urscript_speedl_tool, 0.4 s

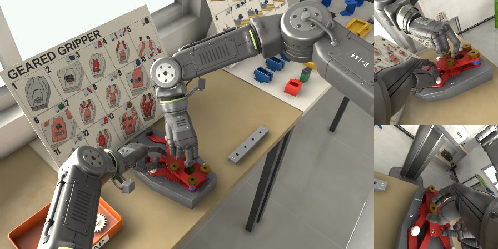R 9 624 500, 0 100 0, 33 0 -94, 26, tips 13 20 105, 20 59 105, 5 58 105, -8 34 55, -18 33 50. L -78 647 468, 33 94 10, -39 23 -89, 0, tips 28 -65 79, 25 -93 101, 5 -34 54, -8 -31 50, -19 -31 46. Base. Camera 701, 1 72 69, 100 -1 0

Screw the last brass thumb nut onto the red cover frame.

speedl(in_tool([0.001, 0.000, 0.000, 0.00, 0.00, 0.00]), a=5) # right
rq_move(175) # right
set_thumb([0.000, 0.000, 0.000]) # right
set_index([0.000, 0.000, 0.000]) # right
set_middle([0.000, 0.000, 0.000]) # right
set_ring([0.000, 0.000, 0.000]) # right
set_little([0.000, 0.000, 0.000]) # right
speedl(in_tool([0.000, -0.001, 0.000, 0.00, 0.00, 0.00]), a=5) # left
rq_move(255) # left
set_thumb([0.000, 0.000, 0.000]) # left
set_index([0.000, 0.000, 0.000]) # left
set_middle([0.000, 0.000, 0.000]) # left
set_ring([0.000, 0.000, 0.000]) # left
set_little([0.000, 0.000, 0.000]) # left
set_base([0.000, 0.000, 0.000])
